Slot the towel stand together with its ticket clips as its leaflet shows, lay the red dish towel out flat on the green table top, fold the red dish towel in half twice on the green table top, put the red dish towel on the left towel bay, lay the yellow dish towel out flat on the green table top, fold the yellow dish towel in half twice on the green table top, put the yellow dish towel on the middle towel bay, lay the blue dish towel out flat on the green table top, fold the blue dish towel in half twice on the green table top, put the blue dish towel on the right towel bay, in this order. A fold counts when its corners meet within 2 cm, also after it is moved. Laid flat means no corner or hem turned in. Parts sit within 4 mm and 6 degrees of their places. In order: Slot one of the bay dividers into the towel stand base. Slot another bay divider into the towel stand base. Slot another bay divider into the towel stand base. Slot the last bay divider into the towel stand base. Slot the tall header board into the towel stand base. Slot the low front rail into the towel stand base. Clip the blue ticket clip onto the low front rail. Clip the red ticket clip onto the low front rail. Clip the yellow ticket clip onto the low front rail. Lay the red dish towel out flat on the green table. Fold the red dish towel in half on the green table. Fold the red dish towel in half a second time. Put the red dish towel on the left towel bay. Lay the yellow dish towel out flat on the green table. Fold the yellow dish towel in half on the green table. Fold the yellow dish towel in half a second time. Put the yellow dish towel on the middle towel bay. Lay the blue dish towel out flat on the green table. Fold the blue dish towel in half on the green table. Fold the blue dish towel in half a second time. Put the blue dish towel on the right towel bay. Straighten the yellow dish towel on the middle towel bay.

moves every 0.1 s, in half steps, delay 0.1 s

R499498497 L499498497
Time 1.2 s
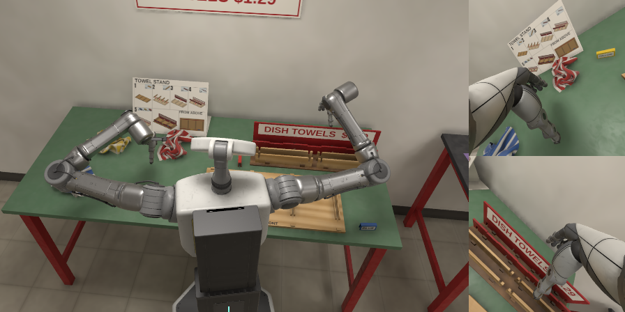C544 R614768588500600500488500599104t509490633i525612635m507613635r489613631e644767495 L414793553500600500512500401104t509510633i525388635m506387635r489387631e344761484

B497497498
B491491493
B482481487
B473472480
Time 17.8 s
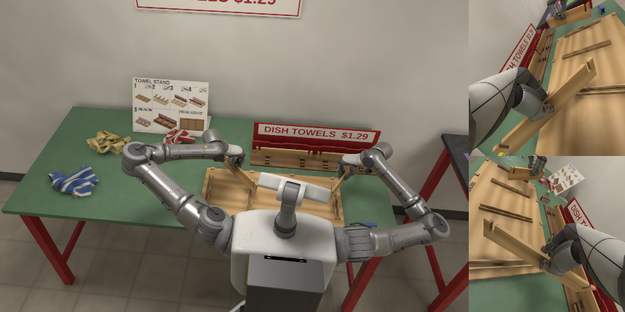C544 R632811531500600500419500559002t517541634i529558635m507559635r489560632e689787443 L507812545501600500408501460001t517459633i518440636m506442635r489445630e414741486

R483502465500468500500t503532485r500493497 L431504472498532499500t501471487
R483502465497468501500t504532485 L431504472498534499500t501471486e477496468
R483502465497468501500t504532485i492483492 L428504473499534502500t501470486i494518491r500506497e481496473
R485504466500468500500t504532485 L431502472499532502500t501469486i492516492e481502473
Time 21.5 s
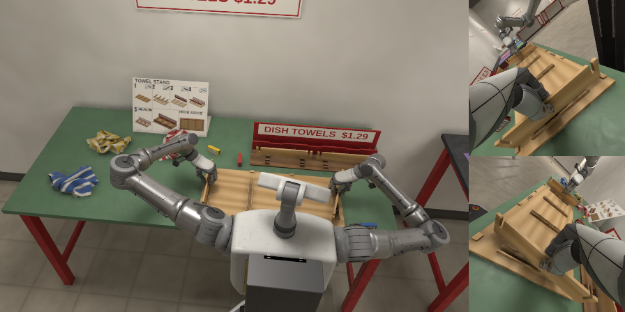C544 R625823516500600503401500517002t517541634i520560635m506559635r489556630e688793438 L476823533507600495405509529002t517459634i521440636m506442635r489445631e405747477

Rt503531485 Lt496471487
Rt503531485 Lt496471486
R501498498500498500500t502531485 Lt495471486
R501498498500494500500t502531485r500500501 Lt495472487
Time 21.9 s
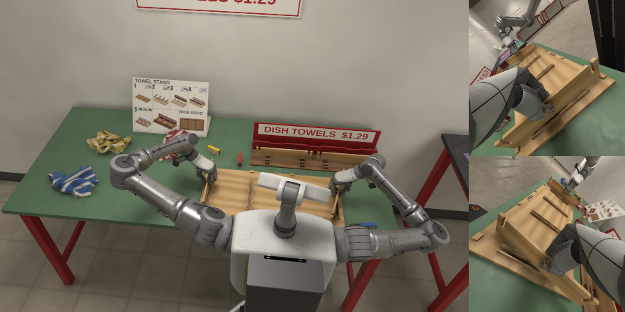C544 R625823516500600503401500517002t517542634i518560635m506559635r488556629e688793438 L476823533507600495405509529002t517459633i521440636m506442635r489445631e405747477

R501498498499490502500t502531485 Lt495472487
R501498498497488501500t501531486i503479491 Lt495472487r499503499
R501498498497486501500t501531486r500498499 Lt495472487
R501498498496486502500t501531486 Lt495472487
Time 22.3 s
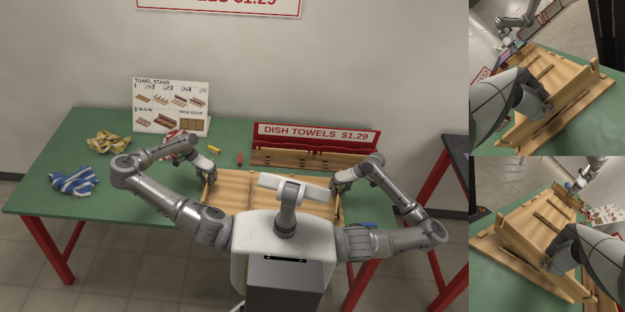C544 R625823516500600502400499509002t517542634i521560635m506559635r488557631e688792440 L476823533507600495405509529002t517459633i521440636m506442635r489445631e405747477

R501500498496486502500t501531486i499481492m499492496 Lt494472487
R501500498498486503500t501531485i498483492 Lt494472487
R501498498499486502500t501531485 Lt494472487
R501498498497488501500t500531485 Lt494472487
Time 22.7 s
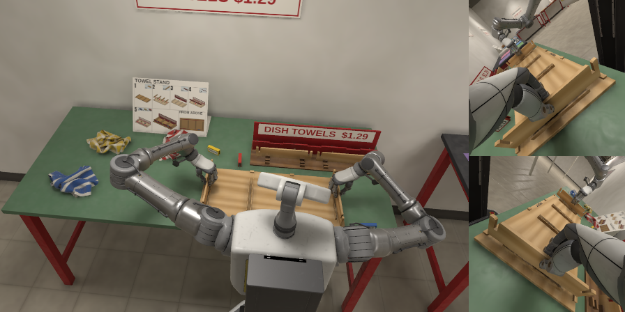C544 R625824516497600499400497499002t517541634i523560635m506559635r488558631e687793443 L476823533507600495405509529002t517459633i521440636m506442635r488445631e405747477

R501498498497492501500t500531486i499481492 Lt494472487
Rt500530486 Lt493472487
Rt500530486 Lt493472487
Rt499530486 Lt493472486
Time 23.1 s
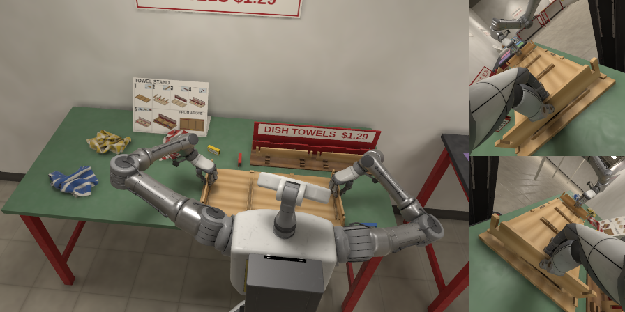C544 R626824516497600498400497494002t517542634i523560636m506559635r488558631e686793445 L476823533507600495405509529002t517459633i521440636m506442635r488445631e405747477

Rt499530486 Lt493472486
Rt499530486 Lt493472487
Rt499530486 L499500497t492472487
Rt499530486 L499504497t492472487
